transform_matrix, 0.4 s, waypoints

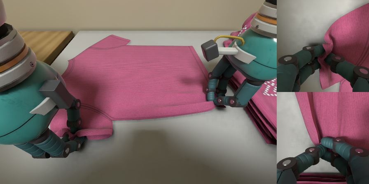R 348 -182 18, -1 0 -100, 100 -1 -1, 0, tips 0 -3 144, 12 5 147, -12 2 145. L 265 118 17, 2 0 -100, 100 -1 2, 0, tips 0 9 145, 12 -3 146, -12 -3 147. Base. Head 0 49. Camera 186 0 227, 66 0 -75, 0 -100 0
right matrix: 0.010 1.000 -0.010 0.348 1.000 -0.010 0.002 -0.182 0.002 -0.010 -1.000 0.018; gripper: 0.000; thumb: 0.000 -0.003 0.144; index: 0.012 0.005 0.147; middle: -0.012 0.002 0.145
left matrix: 0.009 1.000 0.015 0.265 1.000 -0.009 0.000 0.118 0.000 0.015 -1.000 0.017; gripper: 0.000; thumb: 0.000 0.009 0.145; index: 0.012 -0.003 0.146; middle: -0.012 -0.003 0.147
base: 0.000 0.000 0.000
head: -0.001 0.850

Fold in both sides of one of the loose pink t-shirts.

right matrix: 0.010 1.000 -0.015 0.347 1.000 -0.010 0.001 -0.183 0.001 -0.015 -1.000 0.015; thumb: 0.000 0.023 0.128; index: 0.012 -0.019 0.134; middle: -0.012 -0.020 0.134
left matrix: 0.010 1.000 0.012 0.265 1.000 -0.010 0.002 0.118 0.002 0.012 -1.000 0.015; thumb: 0.000 -0.020 0.127; index: 0.012 0.019 0.133; middle: -0.012 0.020 0.133
head: 0.001 0.848
